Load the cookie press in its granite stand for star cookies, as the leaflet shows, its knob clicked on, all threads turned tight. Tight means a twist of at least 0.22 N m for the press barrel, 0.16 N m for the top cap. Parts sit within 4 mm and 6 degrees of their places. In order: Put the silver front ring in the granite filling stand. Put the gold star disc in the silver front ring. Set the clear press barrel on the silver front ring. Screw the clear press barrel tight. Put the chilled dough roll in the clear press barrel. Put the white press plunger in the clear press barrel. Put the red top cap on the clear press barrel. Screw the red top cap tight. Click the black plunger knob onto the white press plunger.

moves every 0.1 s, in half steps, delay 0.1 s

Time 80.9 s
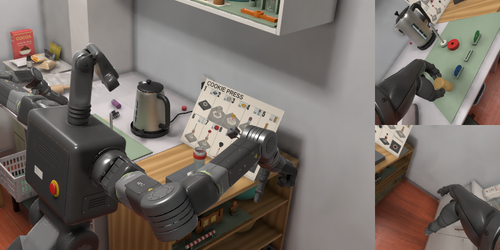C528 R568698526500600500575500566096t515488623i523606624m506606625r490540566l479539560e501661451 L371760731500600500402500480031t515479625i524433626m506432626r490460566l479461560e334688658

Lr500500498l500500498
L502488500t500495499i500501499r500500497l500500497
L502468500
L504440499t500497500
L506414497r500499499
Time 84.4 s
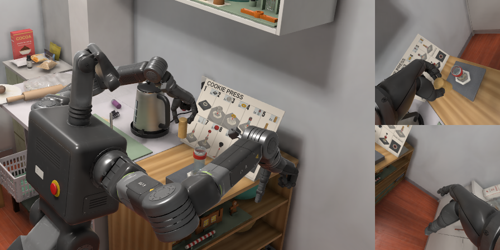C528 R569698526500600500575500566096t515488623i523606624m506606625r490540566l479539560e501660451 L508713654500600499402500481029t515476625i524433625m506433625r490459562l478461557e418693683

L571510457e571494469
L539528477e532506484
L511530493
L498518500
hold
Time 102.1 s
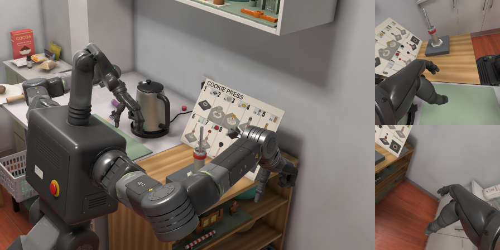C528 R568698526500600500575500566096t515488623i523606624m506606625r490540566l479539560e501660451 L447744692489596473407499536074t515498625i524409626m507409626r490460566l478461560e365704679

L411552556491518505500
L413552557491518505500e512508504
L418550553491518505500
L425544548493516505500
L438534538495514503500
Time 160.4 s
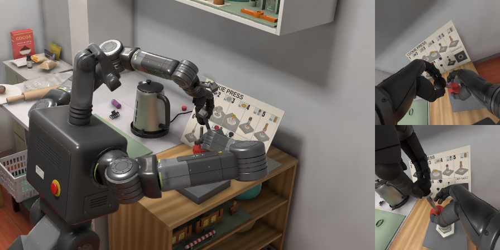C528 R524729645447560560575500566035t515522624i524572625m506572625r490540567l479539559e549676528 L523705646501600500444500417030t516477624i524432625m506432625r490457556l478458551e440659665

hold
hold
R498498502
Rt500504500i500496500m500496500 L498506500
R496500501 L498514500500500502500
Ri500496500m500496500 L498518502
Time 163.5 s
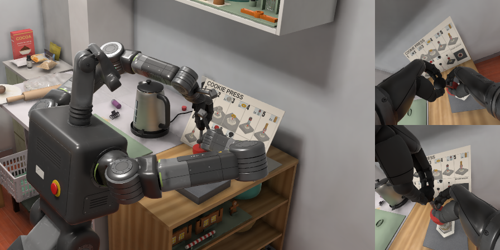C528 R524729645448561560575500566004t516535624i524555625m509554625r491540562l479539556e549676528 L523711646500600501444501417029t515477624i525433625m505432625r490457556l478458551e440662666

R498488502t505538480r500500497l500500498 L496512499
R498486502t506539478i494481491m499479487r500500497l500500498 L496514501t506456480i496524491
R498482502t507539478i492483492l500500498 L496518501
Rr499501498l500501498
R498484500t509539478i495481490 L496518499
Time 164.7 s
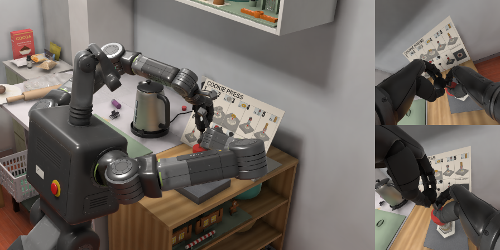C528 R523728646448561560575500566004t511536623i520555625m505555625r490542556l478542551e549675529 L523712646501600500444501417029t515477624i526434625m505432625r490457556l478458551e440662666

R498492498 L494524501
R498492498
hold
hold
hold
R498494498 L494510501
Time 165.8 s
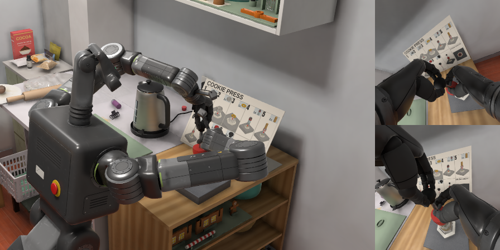C528 R523729646447560560575499566004t512535624i521554625m505554625r490543556l478542551e549676529 L523712646500600500444500417029t515476624i524433626m505432625r490457556l478458551e440662666

Re499500506 L498482500
R498516498t508540477m499480488
hold
R498518498
hold
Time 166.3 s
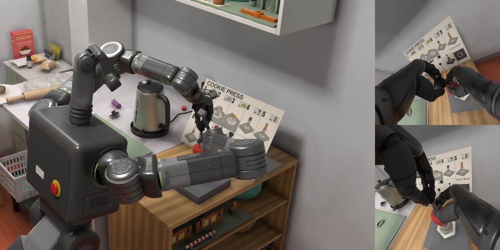C528 R523729646447560560575499566004t512535624i521554625m506554625r490543556l478542551e549675529 L523711646500600501444500417029t515476624i524433626m505432626r490457556l478458551e440661666

R498514498t503522492i500490496m499490495 Lt502477493i499512496m501512495
R498510498t499500500i500499500m500499500 L496490499t500501500i500501500m500501500
R498506498t500499500i499501500m500501500 Li500499500m500499500
R496502497t500499500i499502500m500502500 L496496499t500501500i499498500m499499500
R496496497t500499500i499502500m500502500 Lt500502500i500497500m500497500
Ri500502500m500503500 Lt500503500i500497500m500497500
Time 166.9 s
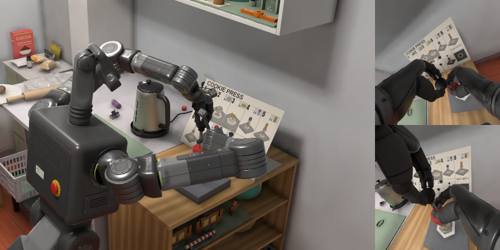C528 R524729645447560560575500566009t512532624i521557625m506556625r490543556l478542551e549674529 L523710646501600501444501417032t515478624i524431626m505431626r490457556l478458551e440661666

Rt501493500i501509500m500510500r500499504l500500502 Lt500507500i500493500m500492500r500500503l500502503
Rt502489500i502514500m500515500l500499503 Lt500510500i500488500m501488500r500501504l500501503
R505496491i502512500r500497504l501498506 L498488500t500507500i500491500m501491500r500502507l501502506
R517490476r500499505 L498470500m501496500l501501503
R523484453t501498500i501502500r500499505l500500503 L486450496r500499503l500500502
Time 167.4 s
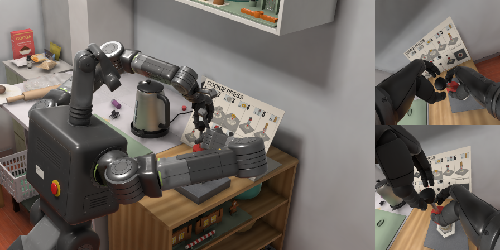C528 R524729645447560560575500566032t514523624i522570625m506570625r490541560l478540554e549673529 L523710646500600500444500417053t515487624i524420626m505418626r490459560l478460554e440661666

R516480426r500500504l500500502 L463442487m501501499r500500502l500500502
R501482405l500500502 L437446477r500500502
R485486393 L413456470r500501502e452466512
R475490390r500500501 L404466466l500500501
R473492391l500499501 L403470468r500501501
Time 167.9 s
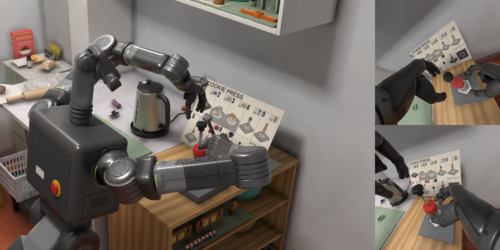C528 R526725627448560560575500566036t515521624i523572625m506572625r490540565l479540559e548671509 L513698642501600501444501417054t515488624i524419626m506419625r490459565l478460558e433654667

R475492406 L417474472
R480494429 L436480479l501500501
R488496458 L461488487
R495498481 L480494495l501501501
hold
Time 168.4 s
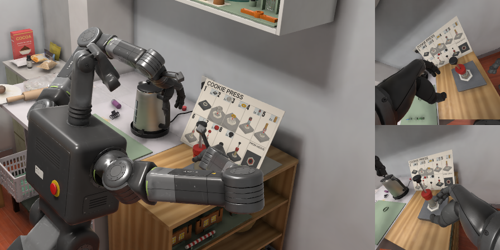C528 R522723606448560560576500566036t515521624i523572625m506572625r490540566l478539560e542671488 L495693636501600501444501417054t515488624i524419626m507419625r490460566l479460559e424650669

hold
hold
hold
hold
hold
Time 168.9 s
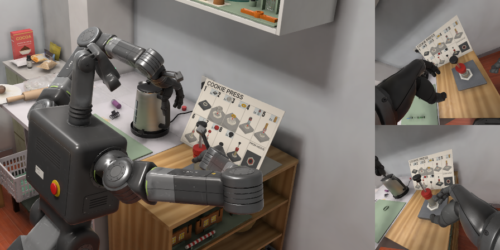C528 R522723606447560560575500566036t515521624i523572625m506572625r490540566l478539560e542671487 L495693636500600501444501417054t515488624i524419626m507419625r490460566l479461560e423650669

hold
hold
hold
hold
hold
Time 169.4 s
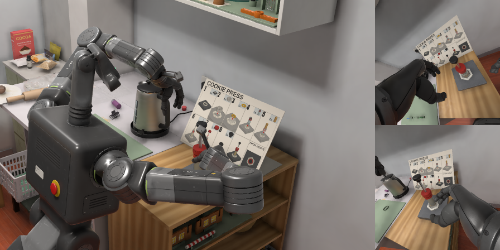C528 R522723606447560560575500566036t515521624i523572625m506572625r490540566l478539560e542671487 L495693636500600501444500417054t515488624i524419626m507419625r490460566l479461560e423650669

done
